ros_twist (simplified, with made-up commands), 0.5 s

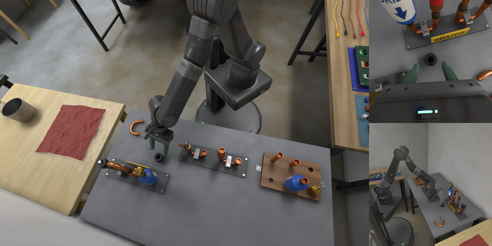R 168 -581 863, 26 -44 -86, -86 -50 0, 58. Base. Camera 487 -522 1592, -44 13 -89, 54 83 -14

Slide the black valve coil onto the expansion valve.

twist: {linear: {x: 0.013, y: -0.020, z: -0.039}, angular: {x: 0.00, y: 0.00, z: 0.00}}
gripper: {position: 0.058}
cmd_vel: {linear: {x: 0.000, y: 0.000}, angular: {z: 0.000}}
